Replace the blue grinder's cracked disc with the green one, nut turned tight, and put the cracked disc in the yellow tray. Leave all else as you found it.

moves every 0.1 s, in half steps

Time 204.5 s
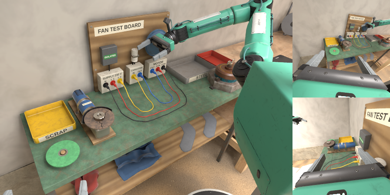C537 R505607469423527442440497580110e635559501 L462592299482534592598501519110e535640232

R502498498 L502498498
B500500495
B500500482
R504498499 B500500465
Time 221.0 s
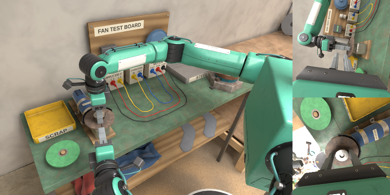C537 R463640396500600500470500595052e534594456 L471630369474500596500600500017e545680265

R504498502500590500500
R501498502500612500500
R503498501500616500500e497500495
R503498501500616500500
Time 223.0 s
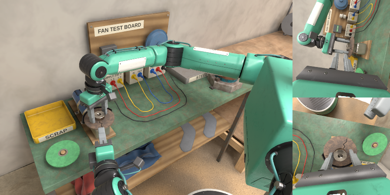C537 R463640396499600500434500425052e534599455 L471630369474500596500600500017e545680265

R503500501497608499476e497504495
R501498502500570500500
hold
R499496498
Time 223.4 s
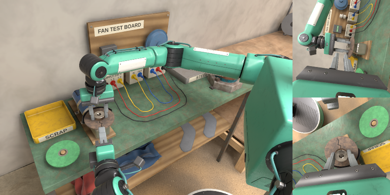C537 R464641396500600500405500468039e534599455 L471630369474500596500600500017e545680265

R499496498498492501500
R499496498498452501500
R499496498499408503500
R499496498501386502500
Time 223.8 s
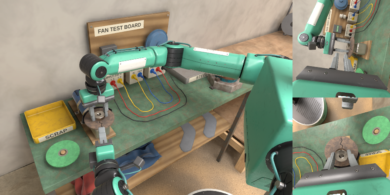C537 R464641396500600500415500448039e534599456 L471630369474500596500600500017e545680265

R499496498501382502500
R498496497501380502500e499488498
R498496497501380502500
R498496497501380502500
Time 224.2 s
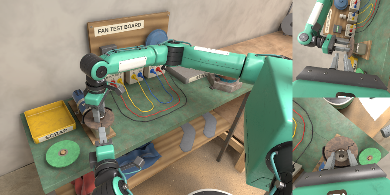C537 R464641396500600500493500400039e534598456 L471630369474500596500600500017e545680265

R497496495501380502500
R497496495501380502500e497488495
R497496495501380502500
R497496495501380502500
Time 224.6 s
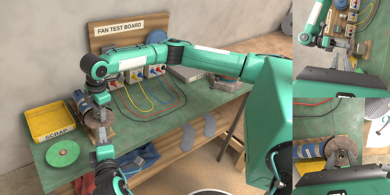C537 R464641397500600500571500429039e534597456 L471630369474500596500600500017e545680265

R499496494501380502500
R497496492501380502500e496490493
R497496492501378502500e496488493
R499496491501378502500e500494496
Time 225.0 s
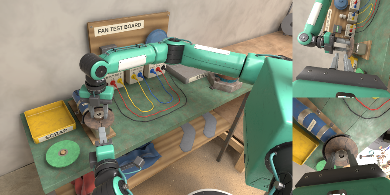C537 R464640397500600500600500507039e534595456 L471630369474500596500600500017e544681265

R500496493498380501500e498496497
R500496493498380501500
R500496493500380500500
R502496492500380500500
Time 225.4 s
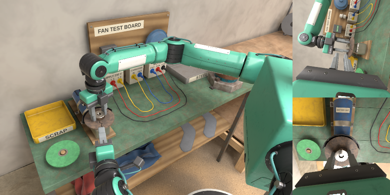C537 R463640397500600500560500580039e534595456 L471630369474500596500600500017e545680265

R502496492500380500500e498494497
R503496493500380500500
R503496493500388500500
R502496496500426500500
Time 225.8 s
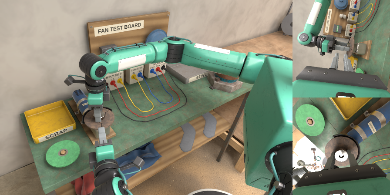C537 R463640396500600500481500598039e534594456 L471630369474500596500600500017e545680265

R502496496
hold
hold
R503498501500500500500
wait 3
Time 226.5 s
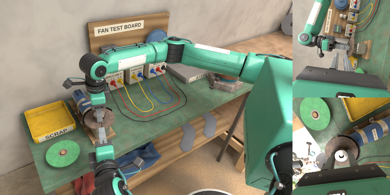C537 R463640396500600500469500595039e534594457 L471630369474500596500600500017e545680265

R503498501500500500513
hold
hold
R503498501
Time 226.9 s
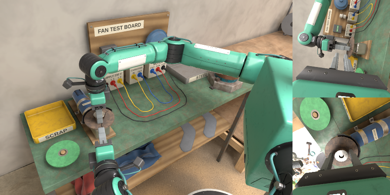C537 R463640396500600500469500595052e534594456 L471630369474500596500600500017e545680265

R503498501500516500500
R502496499500560500500
R503496498500598500500
R504498500500616500500e498500497
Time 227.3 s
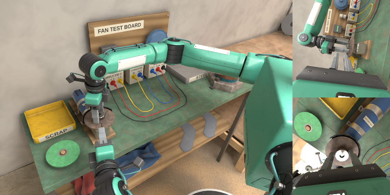C537 R463640396500600500508500600052e534595456 L471630369474500596500600500017e545680265

R503498501498620501500
R503498501498620501500
R503498501500618500500
R503498501500618500500e496500493
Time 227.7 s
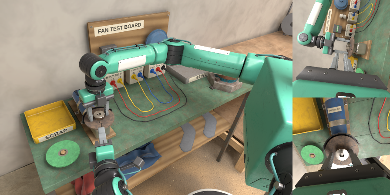C537 R463640396500600500587500549052e534596456 L471630369474500596500600500017e545680265

R503498501500618500500
R504498502498620501500
R503500501498620501500
R503498501500618500500e500504496
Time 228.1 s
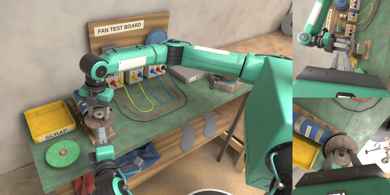C537 R463640396499600500594501465052e534597456 L471630369474500596500600500017e545680265

R503498501499618498500 Le497500502
R503498501498620501500e499502498
R503500501498620501500
R501494502500620500500
